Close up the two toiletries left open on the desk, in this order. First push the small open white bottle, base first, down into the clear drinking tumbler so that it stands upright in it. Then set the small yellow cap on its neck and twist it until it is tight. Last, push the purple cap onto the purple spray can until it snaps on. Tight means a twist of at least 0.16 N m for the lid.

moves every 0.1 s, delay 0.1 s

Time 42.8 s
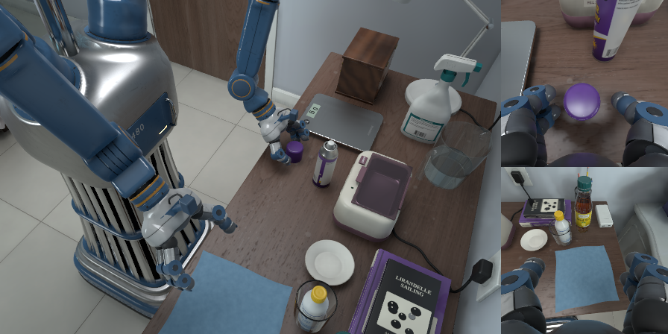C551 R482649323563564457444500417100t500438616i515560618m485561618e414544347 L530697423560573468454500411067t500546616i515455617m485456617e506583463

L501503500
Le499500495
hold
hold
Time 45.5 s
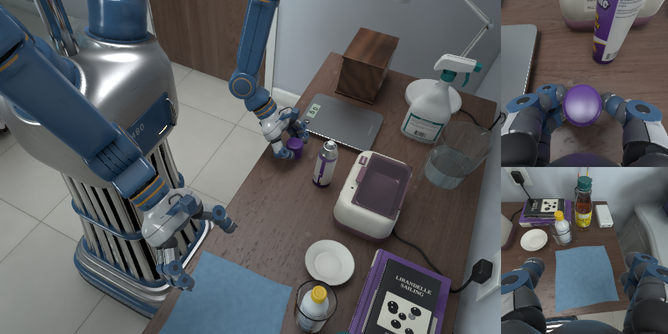C551 R482649323563564457444500417100t500438616i515560618m485561618e414544347 L531694423560573468454500411038t500530615i516470617m484469617e506582462

L503467492
L504463488500502500500
L504461486500502500500
L505460485500502500500
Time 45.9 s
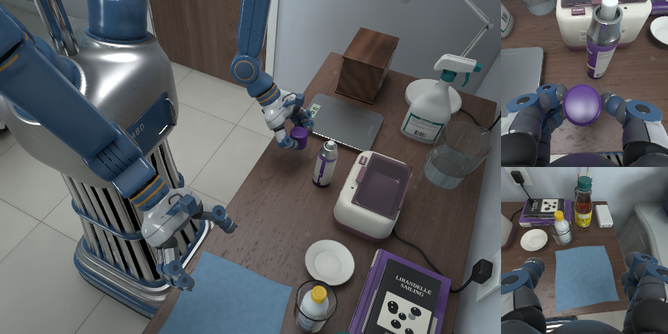C551 R482649323563564457444500417100t500438616i515560618m485561618e414544347 L532679419560573467452499412038t500530615i516470617m485469617e502568463

L505460485500503500500
L504463486500503500500
L504468488
L503474491500501500500
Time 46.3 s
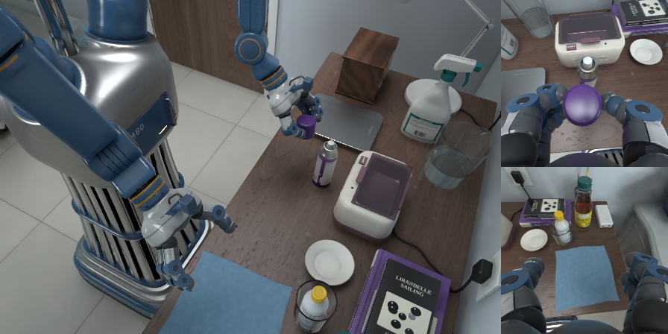C551 R482649323563564457444500417100t500438616i515560618m485561618e414544347 L534663413558573464448499414038t500530615i516470617m485469617e494554463

L502480493500501500500i498513495
L501487495500501500500
L501494498
hold
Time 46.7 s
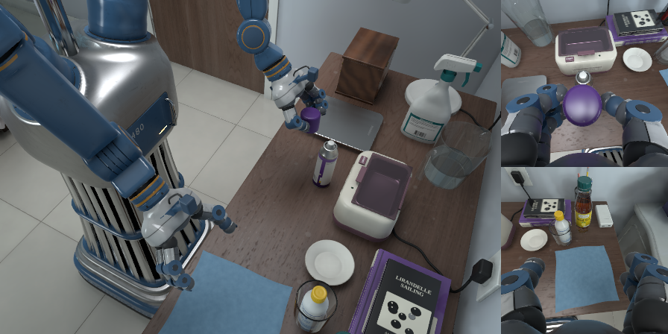C551 R482649323563564457444500417100t500438616i515560618m485561618e414544347 L535655410558573464447499415038t500530615i515470617m485469617e489547463

hold
L506500496501500500500
L513501493
L517501490501500500500
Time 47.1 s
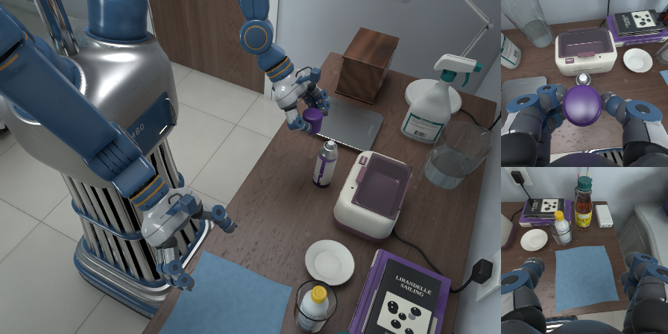C551 R482649323563564457444500417100t500438616i515560618m485561618e414544347 L537655409558573464447500415038t500530615i515470617m484469617e488548462

L520501489502500501500
L520502488
L518503489502500500500
L513509492
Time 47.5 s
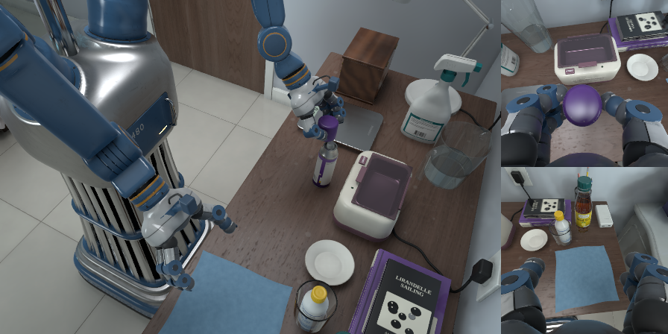C551 R482649323563564457444500417100t500438616i515560618m485561618e414544347 L545656404557575466447501415038t500530615i515470617m484469617e489550457

L508515496
L503518499500500500500m502515494
L501517500
L499514500
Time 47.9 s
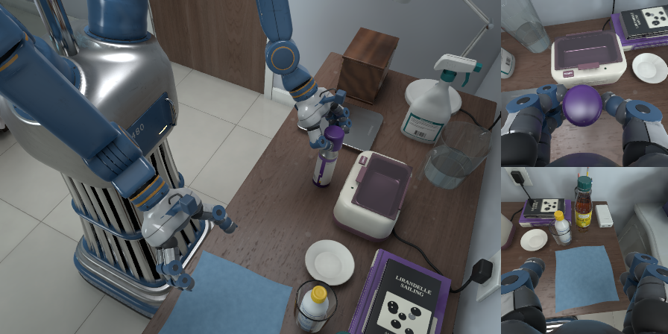C551 R482649323563564457444500417100t500438616i515560618m485561618e414544347 L549663402557575467447502415038t500530615i515470617m484469617e492556453

L499511500
L500509501
L500509500
L499508500
